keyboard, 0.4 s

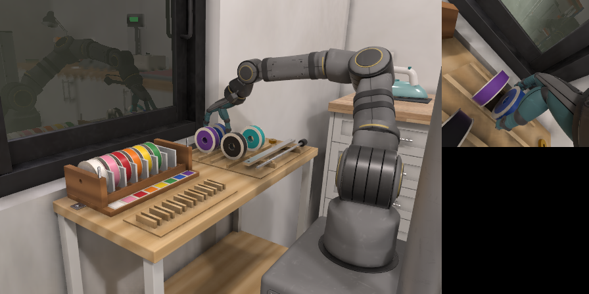R -7 284 1052, 0 100 1, -81 0 58, 73, tips 13 -3 104, 18 84 106, 3 82 105. Base. Camera 322, 1 30 95, 100 -2 0

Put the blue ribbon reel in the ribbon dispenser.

> x18 thumb 0 18 1 index 0 -8 2 middle 0 -2 0
